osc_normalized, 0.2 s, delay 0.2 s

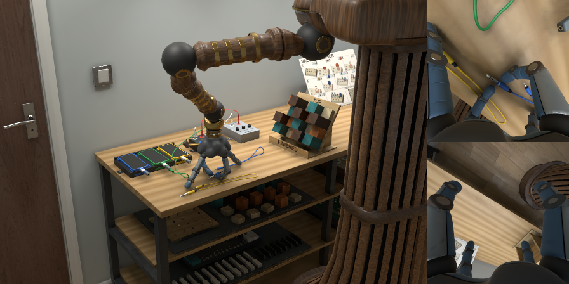R 411 -496 283, 0 0 -100, 0 100 0, 195, tips 0 -110 179, 109 0 179, 0 109 179, -109 0 179. L 369 479 1, -1 0 -100, 93 38 -1, 25, tips 0 22 162, 144 0 160, 0 -22 162, -144 0 160. Base. Camera -1331 1165 938, 85 -34 -39, -38 -93 -1

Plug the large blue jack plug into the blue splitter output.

[0.000, 0.000, 0.000, 0.000, 0.000, 0.000, -1.00, 0.000, 0.000, 0.000, 0.000, 0.000, 0.000, 0.000, 0.000, 0.000, 0.000, 0.000, 0.000, -0.002, -0.006, -0.003, 0.000, 0.000, 0.000, 0.81, 0.000, -0.027, 0.004, -0.008, 0.000, 0.008, 0.000, 0.025, 0.009, 0.008, 0.000, 0.008, 0.000, 0.000, 0.000]
